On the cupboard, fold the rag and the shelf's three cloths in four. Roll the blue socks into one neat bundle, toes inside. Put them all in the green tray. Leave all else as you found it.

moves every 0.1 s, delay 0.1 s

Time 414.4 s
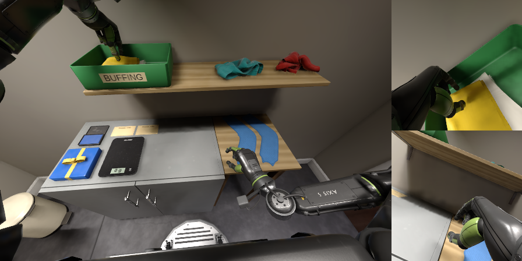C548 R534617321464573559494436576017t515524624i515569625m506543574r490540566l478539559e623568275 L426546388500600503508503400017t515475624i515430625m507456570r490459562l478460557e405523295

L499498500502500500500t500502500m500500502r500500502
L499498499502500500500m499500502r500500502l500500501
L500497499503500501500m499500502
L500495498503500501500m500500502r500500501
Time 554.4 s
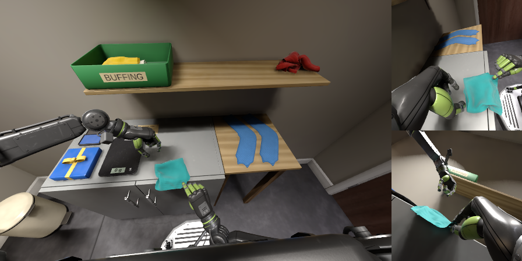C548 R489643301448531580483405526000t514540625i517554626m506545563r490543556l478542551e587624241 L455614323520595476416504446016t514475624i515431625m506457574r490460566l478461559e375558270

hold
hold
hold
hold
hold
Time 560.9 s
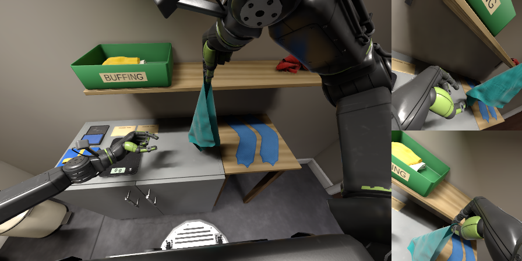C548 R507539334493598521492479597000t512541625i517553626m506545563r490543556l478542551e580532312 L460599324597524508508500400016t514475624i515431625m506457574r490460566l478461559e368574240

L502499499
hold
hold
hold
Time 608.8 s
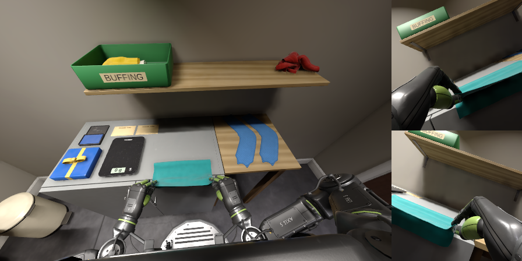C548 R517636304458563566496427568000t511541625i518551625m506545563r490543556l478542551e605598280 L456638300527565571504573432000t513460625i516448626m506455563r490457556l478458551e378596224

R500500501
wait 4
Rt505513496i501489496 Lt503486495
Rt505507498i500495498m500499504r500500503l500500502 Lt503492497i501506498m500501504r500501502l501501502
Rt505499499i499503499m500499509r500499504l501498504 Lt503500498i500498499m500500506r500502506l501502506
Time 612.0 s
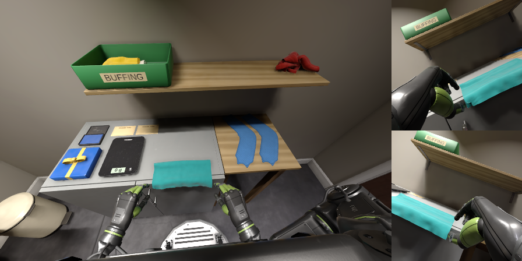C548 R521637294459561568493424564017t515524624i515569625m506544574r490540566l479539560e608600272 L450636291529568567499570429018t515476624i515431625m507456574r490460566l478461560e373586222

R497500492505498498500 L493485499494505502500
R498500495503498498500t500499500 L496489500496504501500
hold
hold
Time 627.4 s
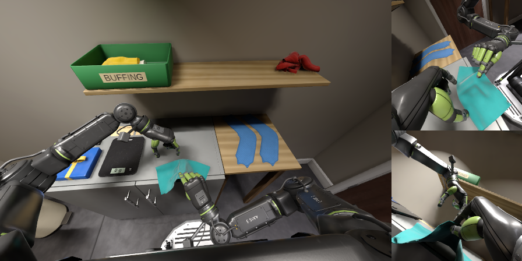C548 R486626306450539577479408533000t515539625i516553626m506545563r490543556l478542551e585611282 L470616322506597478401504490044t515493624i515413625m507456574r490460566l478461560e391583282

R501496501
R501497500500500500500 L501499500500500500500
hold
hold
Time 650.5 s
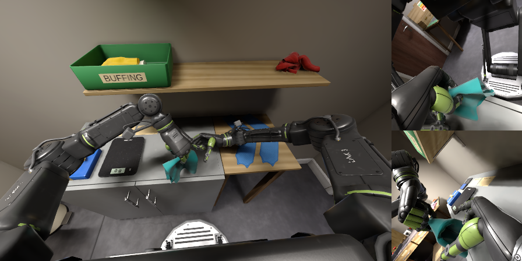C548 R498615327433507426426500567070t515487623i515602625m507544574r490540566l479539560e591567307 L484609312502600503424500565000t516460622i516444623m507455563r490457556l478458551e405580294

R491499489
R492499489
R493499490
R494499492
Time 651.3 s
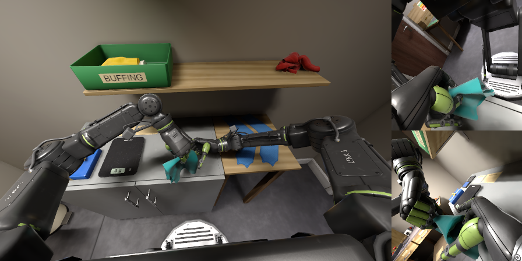C548 R492615320433507426426500567070t515487623i515602625m507544574r490540566l479539560e591568307 L484609312503600503424500565000t516460622i516444623m507455563r490457556l478458551e405580294

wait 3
Rt500501500i500501500
Rt500503501i500502500
Rt500505501i500499500
R500499500t500504501
Rt500505501i500498500
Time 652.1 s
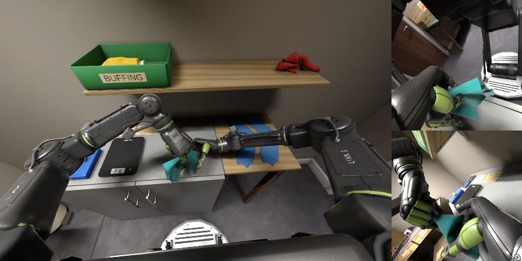C548 R491615319433507426426500567067t515490624i515601625m507544574r490540566l479539560e591568307 L484609312503600503424500565000t516460622i516444623m507455563r490457556l478458551e405580294

R500499500t500505501i500499500
R501499500t500505500i500502499
R501499500500500501500i500503499
Rt500503499i500504498
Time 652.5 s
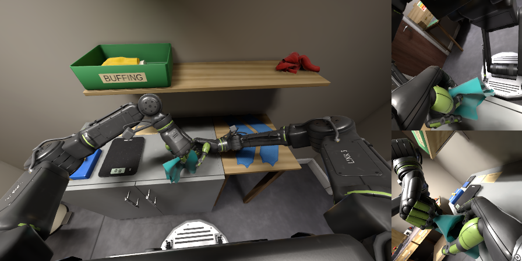C548 R492615320433507426426500567058t515496625i515593627m507544574r490540566l479539560e591568307 L484609312503600503424500565000t516460622i516444623m507455563r490457556l478458551e405580294

R501499500t500503500i500504498
Rt500505500i500498498
R501500501i500505499
Rt500508501i500499500m500500497r500500498l500501498
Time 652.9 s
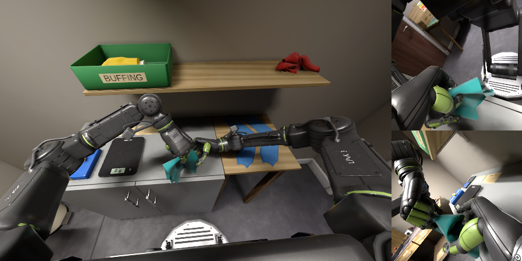C548 R492615320433507426426500567052t515501624i515593627m507544574r490540566l479539560e591569307 L484609312503600503424500565000t516460622i516444623m507455563r490457556l478458551e405580294

R500499500t500503500i500496499m500499500r501500500l500501500
R501499500t500502500i500500499
R501499501t500505500i500499500m500500499r500500499l500500499
R501499501t500503500i500496499m500500501r499500501l500499500
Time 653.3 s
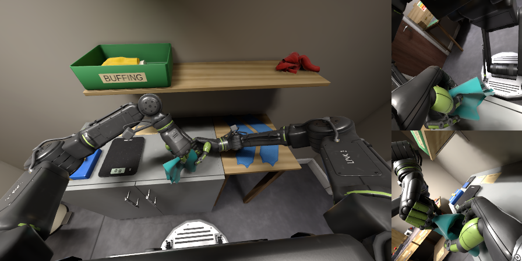C548 R493615321433507426426500567045t515507625i515591626m507543574r491540566l479540559e591569307 L484609312503600503424500565000t516460622i516444623m507455563r490457556l478458551e405580294

R501498500t500503500i500491499
R501498501t500502500i500493499r500500501l500500501
R501499501t500503500i500496500
R501499501t500501500i500497500
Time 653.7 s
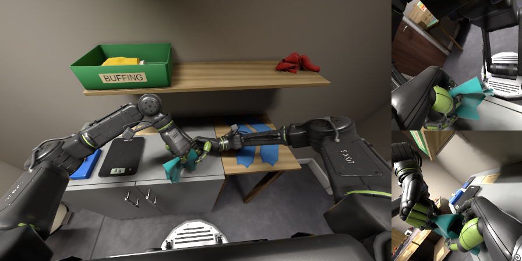C548 R493615322433507426426500567039t515510625i515585625m507543574r490540566l479539559e591568307 L484609312503600503424500565000t516460622i516444623m507455563r490457556l478458551e405580294

R501499501t500506500i500493500m500500498r500500498l501500499
R500499501t500511499i500489499m500500497r500500497l501500497
R500499501t501512499i501489499m500500497r500500497
Rt500511498i501489498m500500497r500500497l501500497
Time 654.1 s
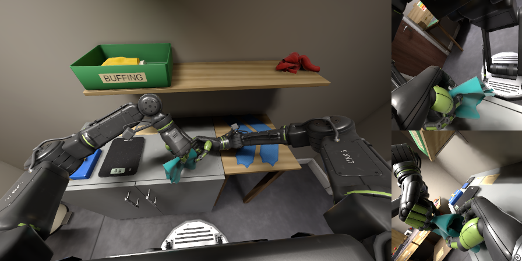C548 R494615323433507426426500567031t515515625i515579625m507543573r490540565l479539559e591568307 L484609312503600503424500565000t516460622i516444623m507455563r490457556l478458551e405580294

R501499500t500509499i501491499m500500497r500500497
R501499501t500507499i500493499m500500497r500500497l500500498
R501499501t500505499i500495499m500500497r500500497l500500498
R500499501t500505499i500495499m500500497l500500498
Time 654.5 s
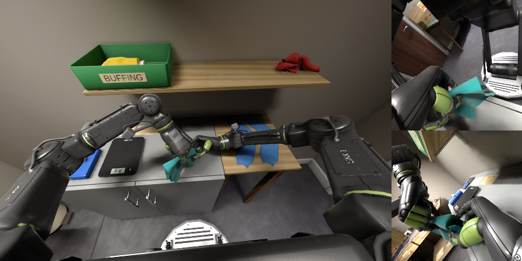C548 R494615324433507426426500567009t516529623i516564624m507543569r490540561l479539555e591568307 L484609312503600503424500565000t516460622i516444623m507455563r490457556l478458551e405580294

Rt500503500i500497500m500500497r500501497l500501498
R500499500t500503500i500498500m500500497
R501499500t500504500i500497500m500501498l500501499
R501499500t500502500i500498500m500501498r499501499l500501499
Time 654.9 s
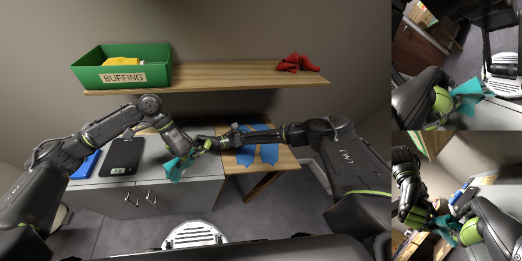C548 R494615324433507426426500567002t516534622i516560623m507543565r490541557l479540552e591568308 L484609312503600503424500565000t516460622i516444623m507455563r490457556l478458551e405580294

R500499500t500500501i500500501m500501499
Rt499498501i499502501m500501501r500501500l500501500
Ri500500501m500500502r500501501l500500501
Rm500500503r500500502l501499502
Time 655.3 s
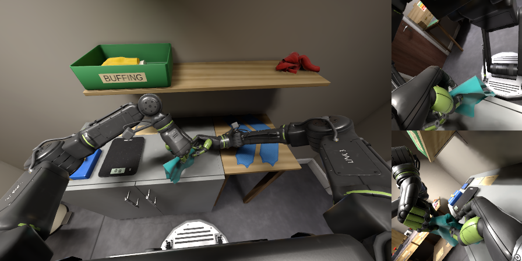C548 R494615325433507426426500567002t516535623i516560624m507544563r490542557l478541551e591568308 L484609312502600503424500565000t516460622i516444623m507455563r490457556l478458551e405580294

R500499499t500499500i500500501m500499504r500499503l501499503
Rm500499504r500499503l501499503
Rm500500504r500499503l500499503
Rt500499501r500500503
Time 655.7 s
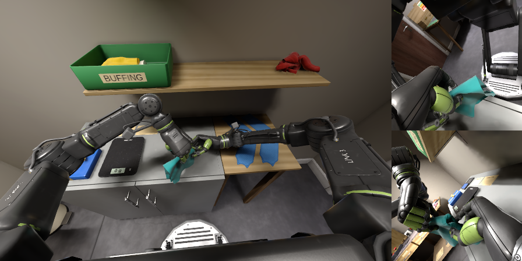C548 R494615325433507426426500567003t515534623i516560625m507544567r490541560l479540554e591568308 L484609312503600503424500565000t516460622i516444623m507455563r490457556l478458551e405580294

Rm499500502r500500502l500500502
Rm499500502r500500502
Rt500501500
Rl501500501
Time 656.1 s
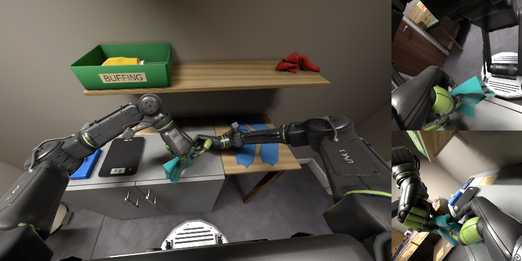C548 R494615325433507426426500567004t515533624i516560625m506544571r490541563l478540557e591568308 L484609312503600503424500565000t516460622i516444623m507455563r490457556l478458551e405580294

Rm500500501r500500501
hold
Rm500500501
Rt500503499i500497499
Rt501507498i501493498m500500499r500500498l500500499
Rt501510497i501490497m500500497r500500497l500500498
Rl500500498
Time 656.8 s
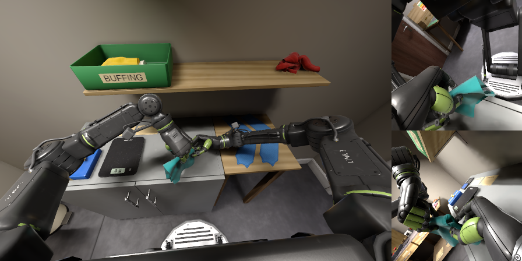C548 R494615325433507426426500567000t515536623i516557624m506544572r490541564l479540558e591568308 L484609312503600503424500565000t516460622i516444623m507455563r490457556l478458551e405580294

Rt500506498i501494498m500500497r500500497l501500498
Rm500500497r500500497l501501498
Rt500507498m500500497l500501498
Rm500500497r500501497l500500498
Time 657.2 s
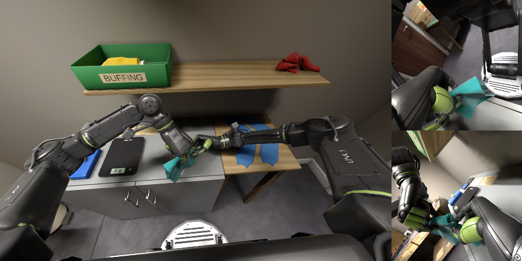C548 R494615325433507426426500567000t516539623i517554624m506544569r490541561l479540555e591568308 L484609312503600503424500565000t516460622i516444623m507455563r490457556l478458551e405580294

Rm500500497l500500498
Ri501494498m500500497r500501498l500501498
Rr499501498
Rm500501498l500501499
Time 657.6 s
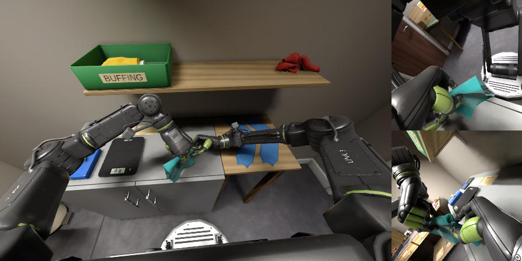C548 R494615325433507426426500567000t516539623i517555624m506544565r490542558l479541552e591568308 L484609312503600503424500565000t516460622i516444623m507455563r490457556l478458551e405580294

Ri501493498r500501499
Rr500501499
hold
Rt500508498
hold
Ri501492497
hold
Ri501492497
Rt500506498i501494498
hold
Rt500503499i500497499m500500502r500499502l500499501
R500499500t500496500i500503500m500499505r500499503l501497503
Rt500492501i499507501m500497508r500498508l501498507
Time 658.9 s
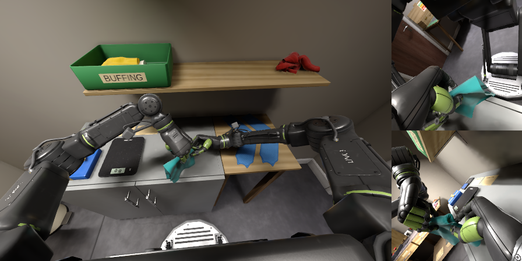C548 R494615325433507426426500567000t515539623i516555625m506545563r490542556l478541552e591568308 L484609312503600503424500565000t516460622i516444623m507455563r490457556l478458551e405580294

R499498500t500491501i499509501m500499508r500499505
Rt500492501i499508501l500500504
Ri499506500m500501503r500500502
Rt500495500i500505500l500500501
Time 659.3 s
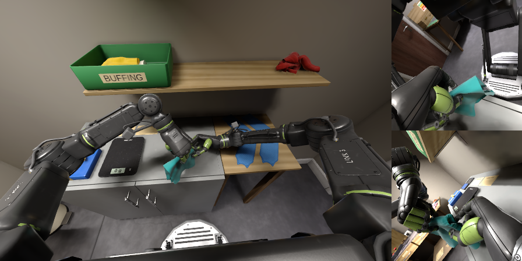C548 R494615325433507426426500567006t515531624i516563625m506543572r490541563l479539558e590568308 L484609312502600503424500565000t516460622i516444623m507455563r490457556l478458551e405580294

R499498500500500499500i500503500m500500501r500500502
Rr500500502
hold
R500498499
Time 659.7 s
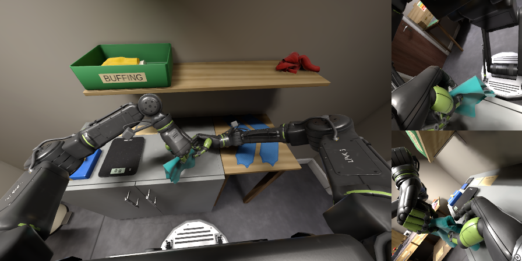C548 R494614325433507426426500567015t515525624i515568626m506543574r490541565l478539559e590568308 L484609312502600503424500565000t516460622i516444623m507455563r490457556l478458551e405580294

R500496499t500499500i500501500
R500494500
R499492500t500499500i500502500
R499491500t500499500
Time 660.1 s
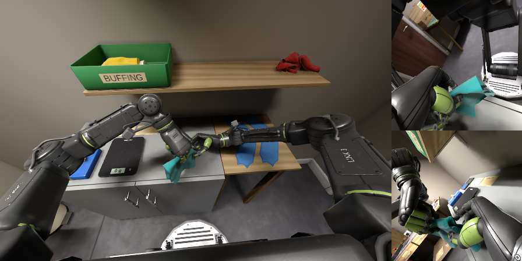C548 R494614325433507426426500567016t515525624i515568626m506543574r490541566l478539559e591567308 L484609312503600503424500565000t516460622i516444623m507455563r490457556l478458551e405580294

R499491500t500499500
R499493500t500499500
R500495499
R500497499
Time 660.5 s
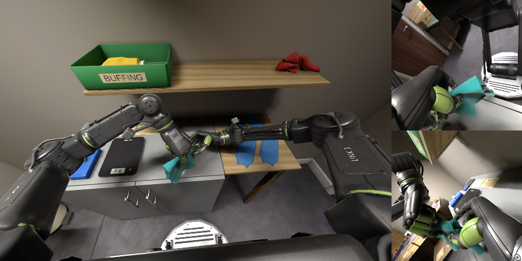C548 R494610326433507426426500567018t515524624i515570626m506543574r490541566l478539559e591565308 L484609312503600503424500565000t516460622i516444623m507455563r490457556l478458551e405580294

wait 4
Rt500502500i499498500
Rt500504499i500495499r500500499
Rt500502500i500497500r500499500
Rt500502500i500497500
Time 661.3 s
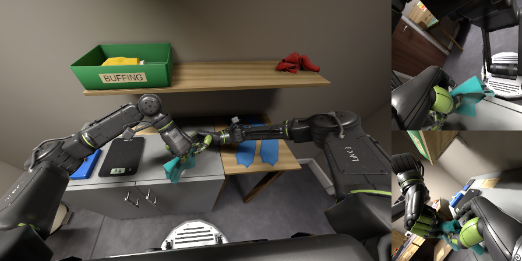C548 R494610326433507426426500567016t515525624i515569626m506543574r490541566l478539559e591565308 L484609312503600503424500565000t516460622i516444623m507455563r490457556l478458551e405580294

Rt501506499i501494499m500500498r500500498l500500499
R501499498t501511498i501489497m500500497r500500497l501500497
R501499498501501500500t501510498i501490497m500500497r500500497
Rt500507498m500500497r500500497l501501497
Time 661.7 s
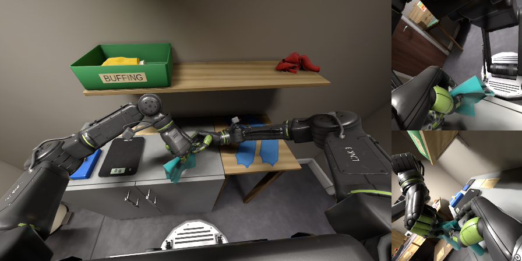C548 R494610326433507426426500567002t516534623i516559623m506543572r490540564l479539557e592565308 L484609312503600503424500565000t516460622i516444623m507455563r490457556l478458551e405580294

Rt500504499i501496499m500500497r500500497
Rt500503500m500500497r500500497l500500498
Rm500500497r500500497l500500498
Rt500503500i500497500m500500497l500500498
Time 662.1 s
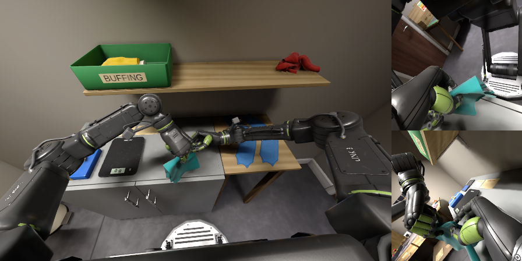C548 R494610326432508427427500568000t516538622i517555622m507543568r490540560l479540554e592565308 L484609312502600503424500565000t516460622i516444623m507455563r490457556l478458551e405580294

R501498499t500503499m500500497r500501498l500501498
Rt500504499i500496499m500500497r500501498l500501498
R500499499t500503499i500497499m500501498
Rt500501500i500499500r500501499l500501499
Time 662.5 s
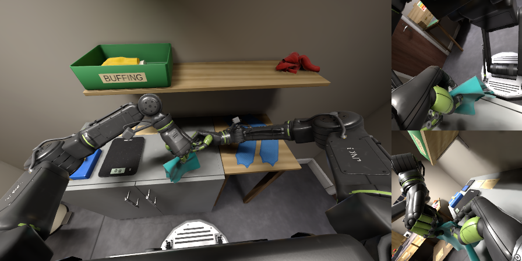C548 R494609326432508427427500568000t516539622i517554623m507544564r490541557l478541552e592564307 L484609312503600503424500565000t516460622i516444623m507455563r490457556l478458551e405580294

Rt500500501i500501501r499502500
Rt500502500i500498500m500500501l500500501
Rt500506498i501494498
Rt500507498i501493498m500501500r500501499l501500500
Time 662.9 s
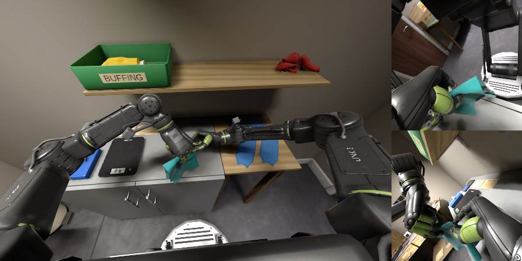C548 R494609326432508427427500568000t516538623i517555624m507544564r490542557l478542551e592565307 L484609312503600503424500565000t516460622i516444623m507455563r490457556l478458551e405580294

Rl500500499
Rm500500499
Rt500508498i501493498
hold
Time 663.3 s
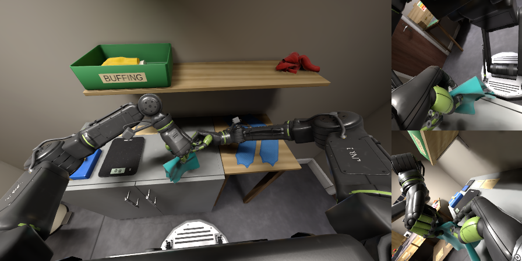C548 R494609326432508427427500568000t516539623i517554624m507545563r490543556l478541551e592565307 L484609312503600503424500565000t516460622i516444623m507455563r490457556l478458551e405580294

Ri501492497
Rt500509497
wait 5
Rt500506498i501495498m500500502r500499501l501500501
R500499499500499501500t500500499i500501500m500497504r500498504l501498503
Rt499492501i499508501m499499509r500499506l501498505
Rt499491501i498509501m499500506r500499504
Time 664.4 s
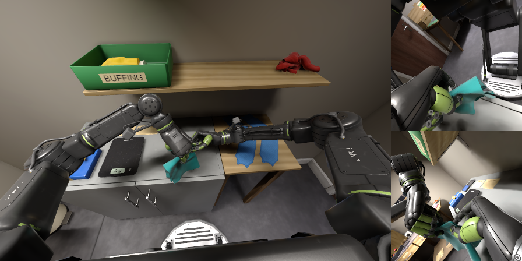C548 R494609326433507426426499567000t516538623i516555624m507543566r490541559l478540553e592565308 L484609312502600503424500565000t516460622i516444623m507455563r490457556l478458551e405580294

Rt500491501i499509501m500500503
Rt500494500i499506500m500500502r500500502l500500502
Ri500504500m500500502r500500502
R501499501m500500502r500500502l500500502
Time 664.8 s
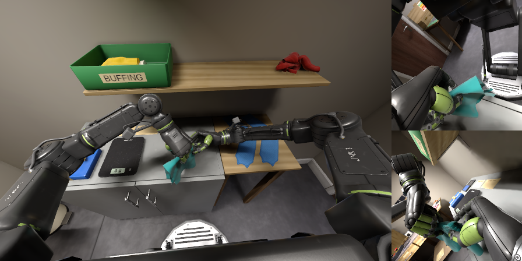C548 R494609326433507426426499567010t515529624i515565625m506543572r490541562l479539557e592565308 L484609312503600503424500565000t516460622i516444623m507455563r490457556l478458551e405580294

R503500503501500499500t500499500m500500502r500500502
R506500506502501499500t500499500l501500502
R508500509503501499500t500499500i500501500r500499501
R511501511504502498500t500499500r500499501
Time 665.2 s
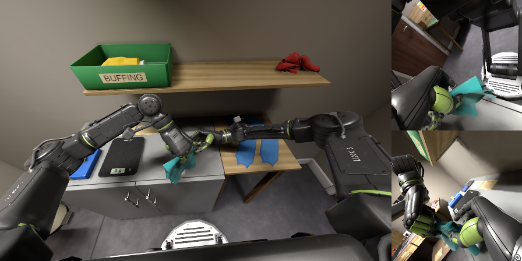C548 R496610328432509427427499568013t515527624i515567625m506543574r490541565l479539559e592565308 L484609312503600503424500565000t516460622i516444623m507455563r490457556l478458551e405580294

R512501512504502498500t500499500i500501500
R512501513504502498500t500499500
R511501513505501498500t500499500i499501500
R510501512504501498500t500499500
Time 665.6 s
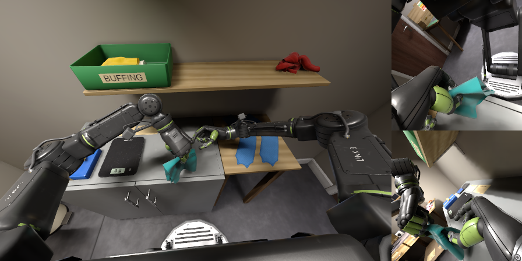C548 R501611333431514429428497570014t515526624i516568625m506543574r490540566l479539560e593563307 L484609312502600503424500565000t516460622i516444623m507455563r490457556l478458551e405580294

R509501510503501499500t500499500i500501500
R507500507503501499500t500499500i500501500
R504500504502501499500
hold
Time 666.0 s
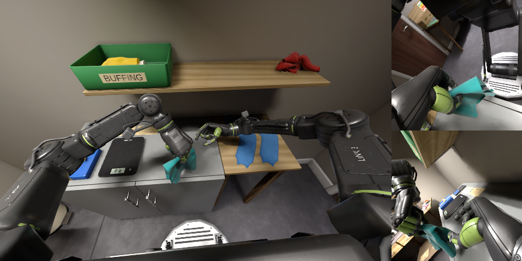C548 R505612339430520431429495571016t515525624i515569625m506543575r490540566l479539560e594563307 L484609311502600503424500565000t516460622i516444623m507455563r490457556l478458551e405580294

R500499499
hold
hold
hold
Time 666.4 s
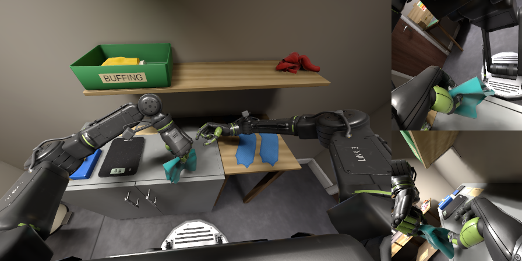C548 R506612339430520432430495571016t515525624i515569625m506543575r490540566l479539560e594563307 L484609311502600503424500565000t516460622i516444623m507455563r490457556l478458551e405580294

hold
hold
hold
hold
hold
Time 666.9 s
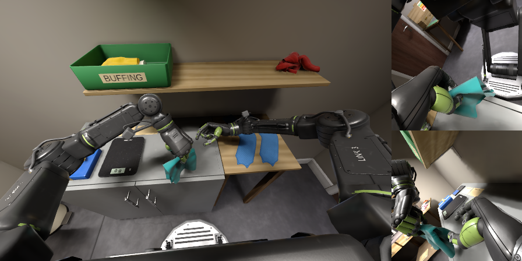C548 R506612339430520432430495571016t515525624i515569625m506543575r490540566l479539560e594563307 L484609311502600503424500565000t516460622i516444623m507455563r490457556l478458551e405580294

hold
R500499499 L499499499500499500500
R501499499501501499500 L499499500500497500500
R502499498503502498500 L498498500500495500500
R503499498504503498500 L497497499500494500500
R505499498504503497500 L497497499500492499500
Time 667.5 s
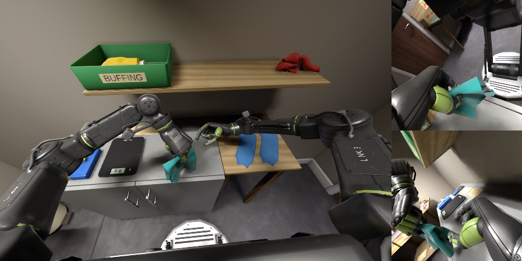C548 R506612339429522433430495571016t515525624i515569625m506543575r490540566l479539560e595562306 L483609312502600502422500562000t516460622i516444623m507455563r490457556l478458551e404580294

R506498498505504496500 L496498500499489499500
R506499497506505495500 L496497500499488499500
R507499497506505495500 L495497500500487499500
R508499497507506495500 L495496500500485499500
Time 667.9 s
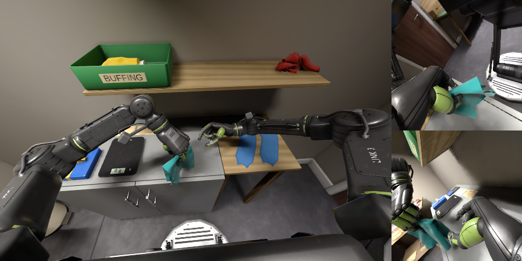C548 R509612339427532440435493575016t515525624i515569625m506543575r490540566l479539560e600559303 L482608312503600502413502549000t516460622i516444623m507455563r490457556l478458551e400580291

R509500497508507494500 L495496500499484498500
R509499497508507493500 L495497500499483498500
R509499496508507493500 L495497500499483499500
R510500496509507493500 L494496500499483499500
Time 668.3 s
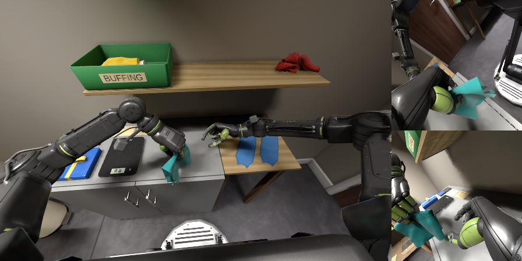C548 R513613338425545451442490581016t515525624i515569625m506543575r490540566l479539560e607556298 L480607312504600501404504526000t516460622i516444623m507455563r490457556l478458551e394580286

R510500496509508493500 L494497500499482498500e486496488
R510499496510508492500 L495497500500482498500
R510499496510508492500 L495497500500483499500
R510500496509508493500 L496497500499483499500
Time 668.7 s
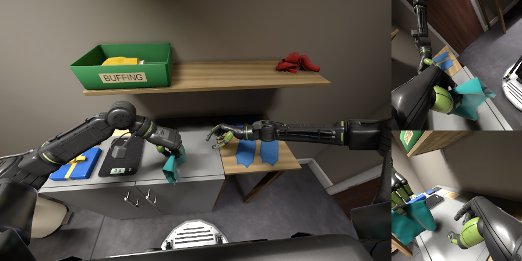C548 R517614338426559468450484585016t515525624i515569625m506543575r490540566l479539560e614553290 L478606313506600501400506499000t516460622i516444623m507455563r490457556l478458551e388579281

R510500496509508493500 L496498501499483499500
R510500497510508492500 L497498501500484499500
R509500496510507492500 L497499500500485499500
R508500496509507493500 L498499500500486499500
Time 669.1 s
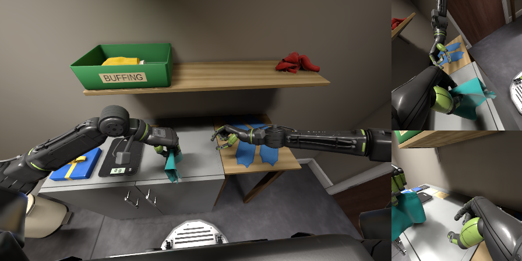C548 R522615337431571486459477588016t515525624i515569625m506543575r490540566l479539560e620554283 L476605314506600502404507474000t516460622i516444623m507455563r490457556l478458551e385578278

R508500496508507494500 L498499500500486500500
R508501497508507494500 L498499500499485500500
R508501497508507494500 L498500500499485500500
R507500497507506494500 L498500500500485500500
